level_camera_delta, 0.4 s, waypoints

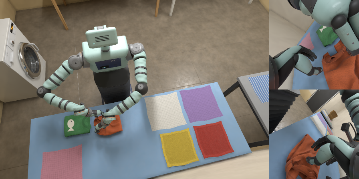R -271 1245 353, 8 99 -12, 99 -7 15, 32, tips 13 18 104, 18 62 105, 3 62 105. L -248 1245 251, 5 99 -13, 91 0 41, 32, tips 13 -18 104, 18 -62 105, 3 -63 105. Base. Camera 2147, 0 90 43, 100 0 0

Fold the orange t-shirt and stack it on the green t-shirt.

R561503515501498505492t500508500i500494500m500496500 L562504510502506500492t500492498i500505499m500504499 B500500500
